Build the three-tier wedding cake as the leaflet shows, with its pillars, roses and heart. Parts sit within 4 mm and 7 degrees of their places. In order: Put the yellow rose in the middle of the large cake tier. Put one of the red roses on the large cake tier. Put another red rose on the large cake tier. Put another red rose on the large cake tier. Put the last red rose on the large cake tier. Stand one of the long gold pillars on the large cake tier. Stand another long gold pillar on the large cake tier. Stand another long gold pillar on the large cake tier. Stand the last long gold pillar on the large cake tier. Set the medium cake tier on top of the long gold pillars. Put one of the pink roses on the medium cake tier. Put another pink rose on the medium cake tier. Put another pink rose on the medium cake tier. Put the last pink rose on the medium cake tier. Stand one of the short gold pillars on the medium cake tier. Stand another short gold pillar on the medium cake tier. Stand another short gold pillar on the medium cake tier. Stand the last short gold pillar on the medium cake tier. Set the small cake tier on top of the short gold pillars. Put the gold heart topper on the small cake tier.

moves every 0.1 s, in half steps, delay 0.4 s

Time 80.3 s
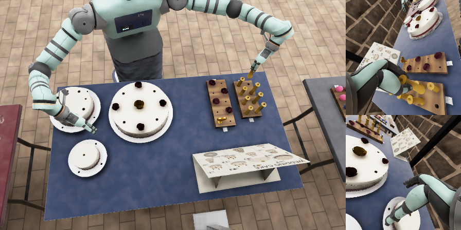C566 R413728339507599511585500447081t513490603i518589604m503590605e354716401 L607719416501600500560499580012t513474604i518449606m503449605e587696492

L400496463498496501500
L400496461498496501500
L398496462499496503500
L400496461499496503500
L400494461498496501500
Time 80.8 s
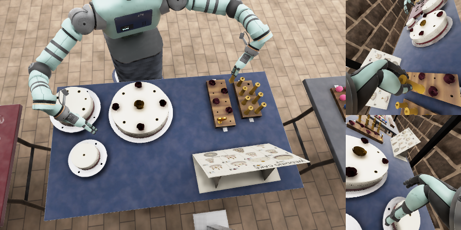C566 R413728339507599511585500447081t513490603i518589604m503590605e354716401 L580718405501600501557499582012t513474604i519449605m503450605e587697491

L400494461498496501500
L400496463499496503500
L400496463499496503500e476516430
L402494462498496501500
L402494462498496501500
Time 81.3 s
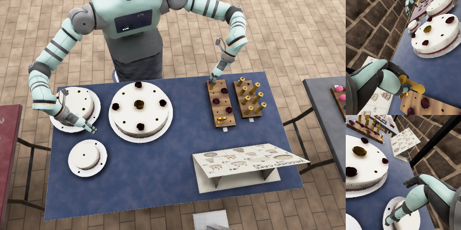C566 R413728339507599511585500447081t513490603i518589604m503590605e354716401 L552718394501600501554499584012t513474604i519449605m503450605e584699479

L400496463498496501500
L400496463498496501500
L403494464498496501500
L403494464498496501500
L402496462498494501500e436502428
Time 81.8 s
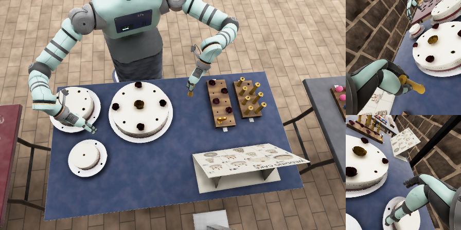C566 R412728339507599511585500447081t513490603i518589604m503590605e354716401 L525718383500600501550499587012t513474604i519449605m503450605e576700459

L402498462e429502431
L403498464498496501500e425498437
L403498464498496501500
L403500464498496501500
L403500464498496501500
